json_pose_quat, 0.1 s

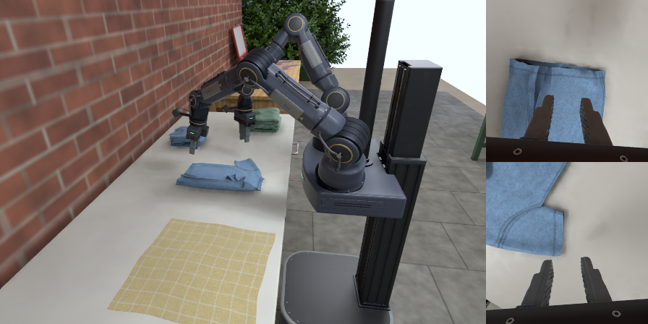R 435 -194 908, 2 6 -100, 63 -77 -3, 32. L 617 -28 923, 25 -11 -96, -3 -99 10, 30. Base. Camera 212 1088 1457, 16 -88 -46, -99 -17 -3
{"right": {"position": [0.435, -0.194, 0.908], "rotation": [0.025, -0.941, -0.336, -0.018], "gripper": 0.032}, "left": {"position": [0.617, -0.028, 0.923], "rotation": [0.054, 0.990, -0.010, 0.128], "gripper": 0.030}, "base": [0.000, 0.000, 0.000]}

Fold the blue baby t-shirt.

{"right": {"position": [0.434, -0.186, 0.897], "rotation": [0.022, -0.961, -0.274, -0.010]}, "left": {"position": [0.627, -0.052, 0.908], "rotation": [0.040, 0.991, -0.008, 0.128]}}
